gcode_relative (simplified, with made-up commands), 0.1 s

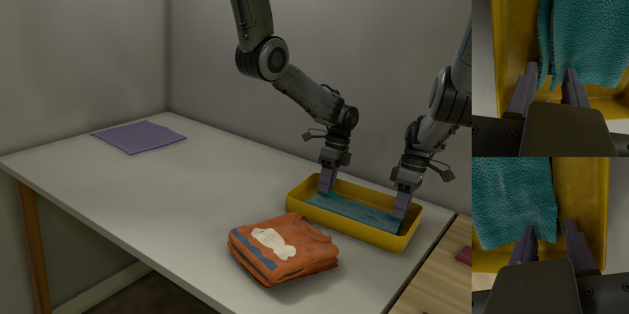R 379 -115 36, -21 0 -98, 98 -1 -21, 34. L 380 98 37, -22 0 -98, -98 0 22, 32. Base. Camera -715 -302 612, 77 50 -40, 57 -82 6

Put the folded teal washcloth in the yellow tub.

T1 G91 G1 X1.4 Y-0.4 Z5.5 A-0.2 B-1.4 C0.0 S34.0
T2 G91 G1 X1.1 Y0.0 Z4.6 A-0.1 B-1.4 C0.0 S34.6
